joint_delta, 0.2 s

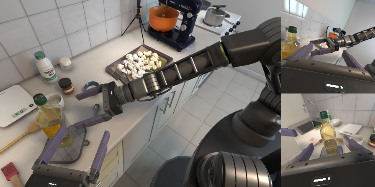R joints -65 53 -24 93 146 24 33, 524 375 200, 49 80 -34, 85 -52 1, 110. L joints -57 -65 -78 101 3 73 96, 399 417 263, 59 -80 -7, -80 -59 10, 110. Torso joints 595. Camera 170 466 653, 45 -50 -74, -69 -72 7

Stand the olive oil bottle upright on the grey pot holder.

done
